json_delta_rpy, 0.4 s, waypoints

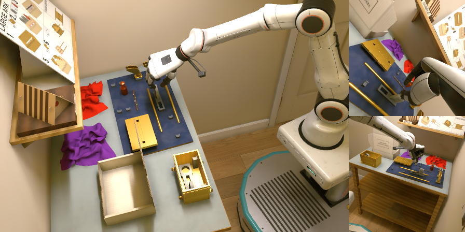R 544 -485 140, 9 -36 -93, 98 -13 14, 7, tips 21 46 177, 23 87 178, 8 61 105, -14 57 94, -30 56 85. Camera 885 507 1136, -25 -61 -76, -89 44 -6

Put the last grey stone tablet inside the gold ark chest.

{"arm": {"position": {"x": -9.1, "y": -54.7, "z": -19.8}, "rotation": {"roll": -0.3, "pitch": -1.8, "yaw": 1.2}, "thumb": {"thumb_x": 0.0, "thumb_y": -0.2, "thumb_z": 0.0}, "index": {"index_x": -0.3, "index_y": 0.0, "index_z": 0.0}, "middle": {"middle_x": 0.3, "middle_y": 0.1, "middle_z": 0.2}, "ring": {"ring_x": -0.2, "ring_y": -0.5, "ring_z": -0.5}, "little": {"little_x": 0.3, "little_y": -0.2, "little_z": -0.4}}}
